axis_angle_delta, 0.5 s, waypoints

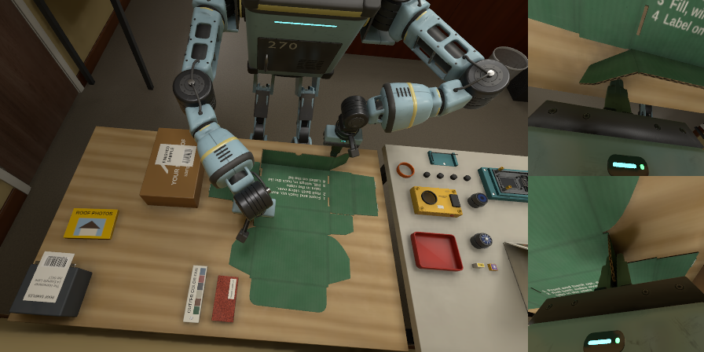R 592 -109 25, -26 2 -97, -7 -100 -1, 6. L 366 152 26, 0 0 -100, -6 -100 0, 0. Base. Camera 893 -110 805, -48 3 -88, -4 100 5

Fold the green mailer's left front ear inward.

right position: 0.0 0.0 0.0; gripper: 0.1
left position: 4.7 3.7 -0.3; rotation: 0.03 0.00 1.00 0.5; gripper: 0.1
